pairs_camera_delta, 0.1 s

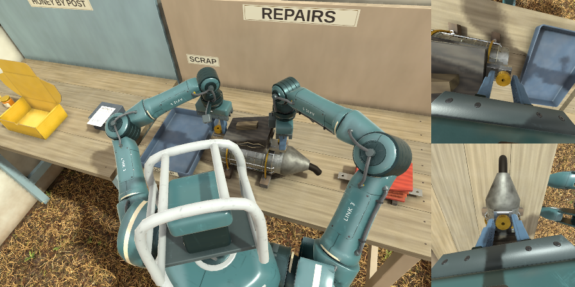R 215 -8 956, 12 64 76, -14 76 -63, 36. L 9 -52 1031, 15 64 75, -90 -22 36, 36. Base. Camera 921, -13 -64 -76

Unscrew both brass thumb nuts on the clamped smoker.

R: rotation rx=+2.4 ry=+11.5 rz=+13.6 grip=-15 | L: position x=+0 y=+0 z=+0 rotation rx=+2.4 ry=+11.5 rz=+13.6 grip=-15 | base forward=+0 left=+0 turn_left=+0.0
